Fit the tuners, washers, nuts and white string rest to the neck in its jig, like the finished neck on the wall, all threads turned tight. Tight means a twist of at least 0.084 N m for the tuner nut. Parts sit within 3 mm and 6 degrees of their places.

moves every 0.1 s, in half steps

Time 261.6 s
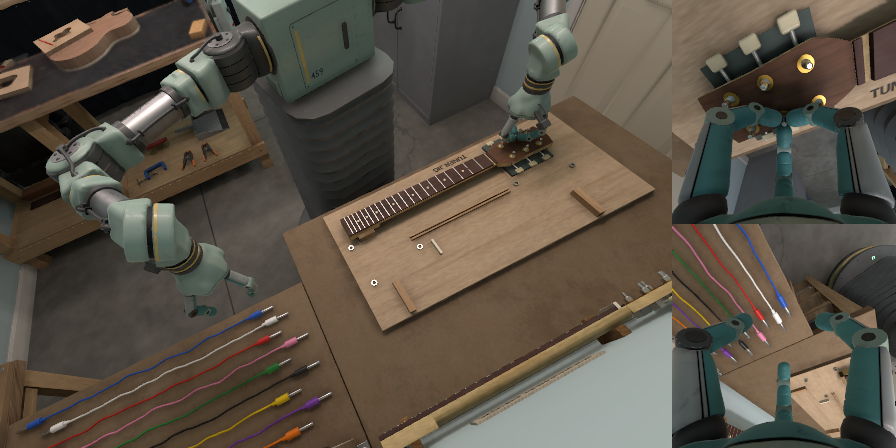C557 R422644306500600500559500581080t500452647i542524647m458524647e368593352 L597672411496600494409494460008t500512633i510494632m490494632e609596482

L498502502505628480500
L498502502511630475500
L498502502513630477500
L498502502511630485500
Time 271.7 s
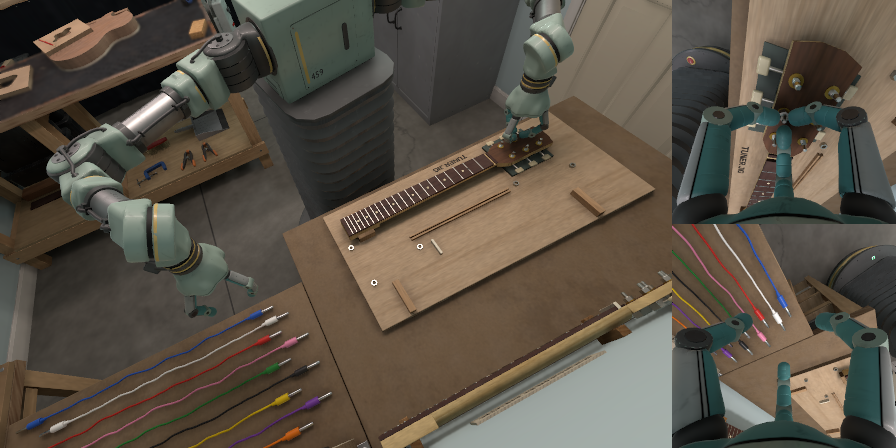C557 R422644306500600500559500581080t500452647i542524647m458524647e368594352 L597670411501600495597498478013t500514632i512493633m488493633e609604483

L498498502500352508500
L500498502500352508500
L500502502498354508500
L500504502498360506500
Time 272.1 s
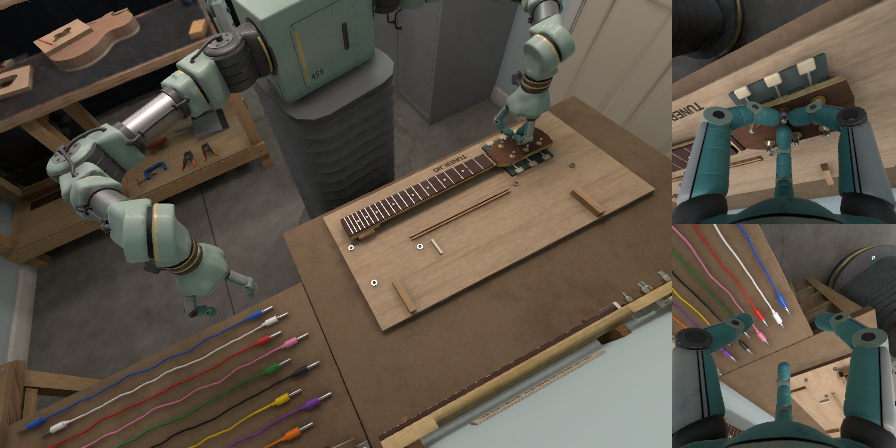C557 R422644306500600500559500581080t500452647i542524647m458524647e368594352 L597671411500600495580503560013t500514632i512493633m488493633e608608483

L500510502500400504500
L500514502t500496500i496502500m504502500
L500512502t500495500
Li496502500m504503500
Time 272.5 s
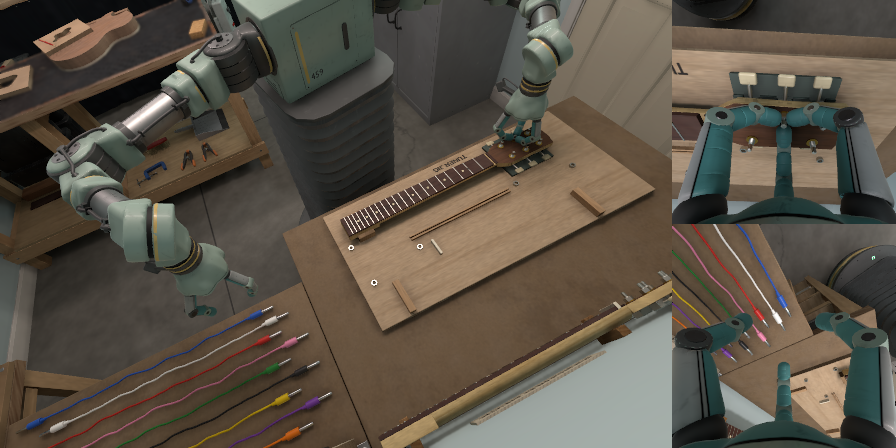C557 R422644306500600500559500581080t500452647i542524647m458524647e368594352 L597672411501600495556504583008t500512633i511494633m489494633e608611483

Lt500498499i496502498m503502498
L500504502500508498500t500497497i495503496m505503496
L498504502507542488500
L498504502513582479500e504476466
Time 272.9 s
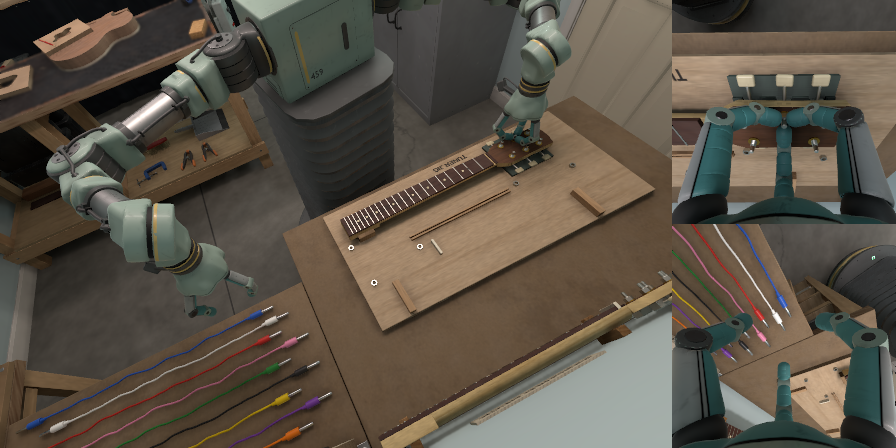C557 R422644306500600500559500581080t500452647i542524647m458524647e368594352 L597673411504600497565500576008t500512632i510494632m490494632e608611482

L498502502515614479500i495502497
L500502502513628487500
L502502504506632504500
L502502504499632516500
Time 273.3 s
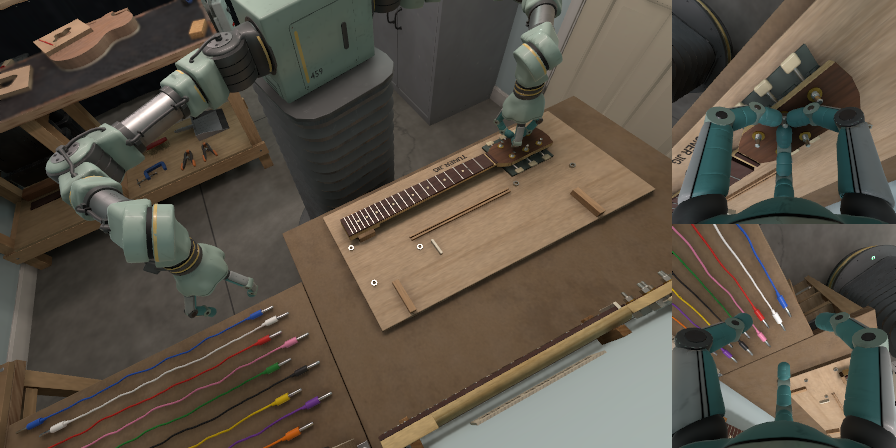C557 R422644306500600500559500581080t500452647i542524647m458524647e368593352 L597673410508600498599493514008t500512632i511495632m490494632e609606480

L504502504493632522500
L502502504489630519500
L502502504490630509500
L500502502494630496500
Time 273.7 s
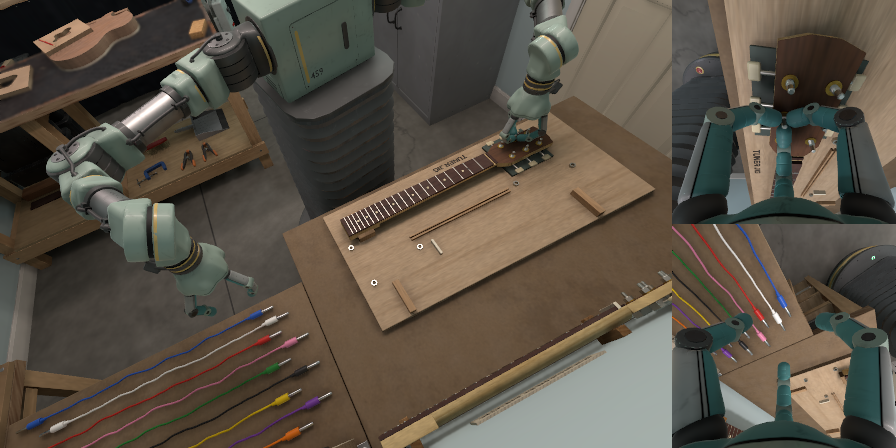C557 R422644306500600500559500581080t500452647i542524647m458524647e368593352 L597673411494600493582501442008t500512632i510494632m490494632e609604484

L498502502503632480500
L496502502510632470500
L496502502514630469500t500496498i493503496m506503497e502468454
L498502502515630475500
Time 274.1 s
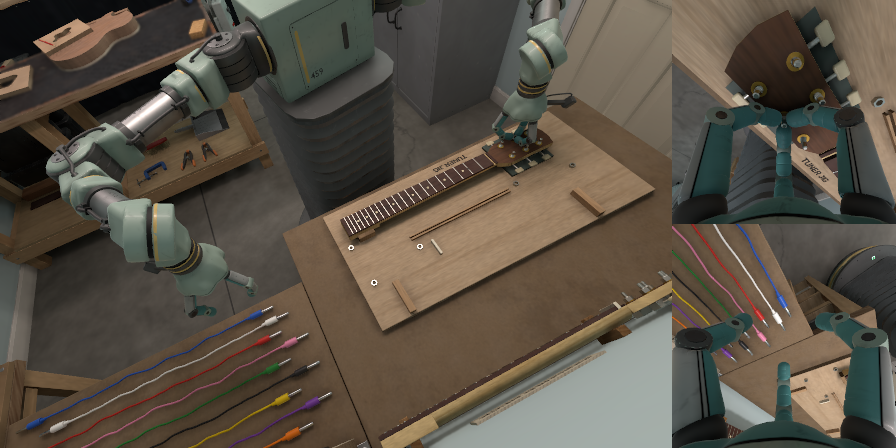C557 R422644306500600500559500581080t500452647i542524647m458524647e368593352 L597673411506600498520497402008t500512632i511494632m490494632e609601480

L500502502513630487500t500495497i492504495m507504496
L500502502508630500500t500494497i491504494
L502502504501618512500t500494496i490505493m508505495
L502502504495604518500t500494496m509506494
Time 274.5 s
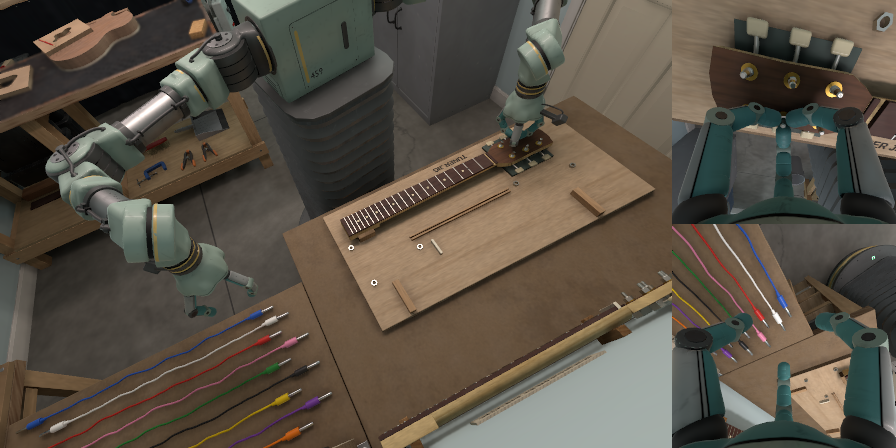C557 R422644306500600500559500581080t500452647i542524647m458524647e368593352 L597673410505600497450500413008t500511632i510494632m490494632e609597478

L502504504491592520500t500493496i489506492m510506493
L502504504489588517500
L502504504490588509500t500492494i488507491m511507492
L500504502492588502500
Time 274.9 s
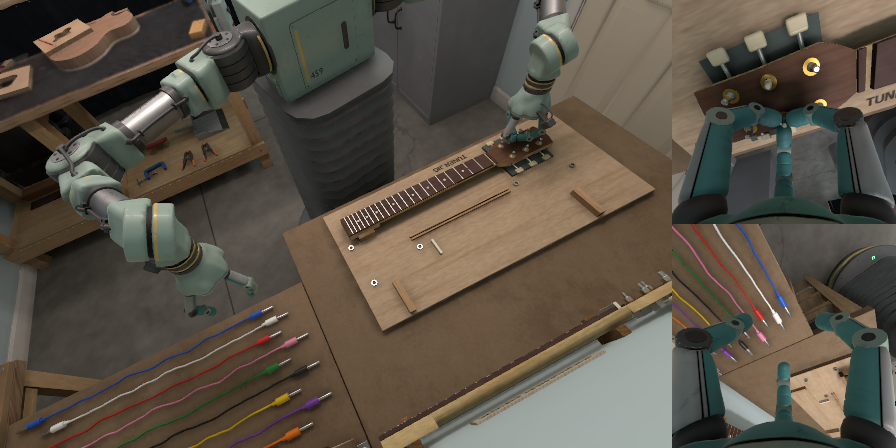C557 R422644306500600500559500581080t500452647i542524647m458524647e368593352 L597673411493599492415490449008t500512633i510494632m490494632e609596483

L500502502494588492500t500491493i487507490m512507491
L498502502499588488500t500490493i486508489m513507491
L498502502503588480500t500489492m514507490
L498504502507584476500i486509487m516507489
